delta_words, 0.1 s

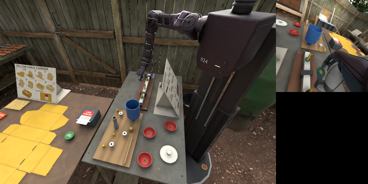R 26 599 841, 13 98 -13, -73 1 -69, 11, tips 14 22 91, 15 54 91, 5 38 53, -9 35 47, -18 35 43. Base. Camera 758, -2 65 76, 100 3 0

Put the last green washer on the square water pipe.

R right 13 down 21 away 19 tipnear 1 cw 1 close 11t500504498i500495498m500500500r500500500l500500500 B500500500
